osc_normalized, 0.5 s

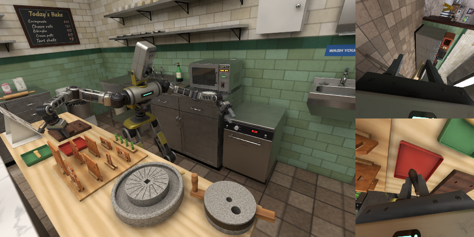R 18 -591 972, -20 24 -95, -76 -65 -1, 18. L 669 304 937, 82 -34 -47, 43 -18 88, 58. Base. Camera 1227 -700 1482, -68 60 -43, 69 72 -8

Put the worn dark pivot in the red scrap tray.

[-0.077, -0.030, -0.289, 0.053, 0.049, -0.045, 0.99, 0.000, 0.000, 0.000, 0.000, 0.000, 0.000, -0.05, 0.000, 0.000, 0.000]
